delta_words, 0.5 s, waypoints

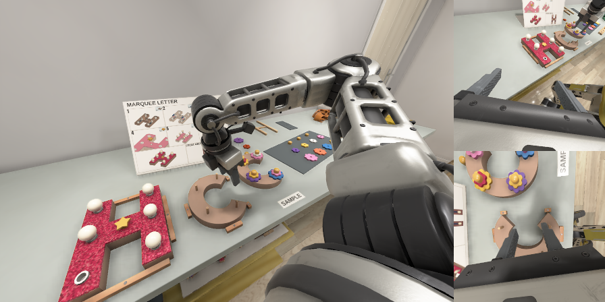R 7 293 340, 22 95 22, 61 4 -79, 48. L -449 183 -95, 23 56 80, 96 0 -28, 110. Base. Head -44 32. Camera 404, 0 52 85, 100 0 0

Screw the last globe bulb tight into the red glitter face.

R right 182 down 5 away 76 tipaway 7 ccw 2 tipright 8 L right 0 B500500500 E499500
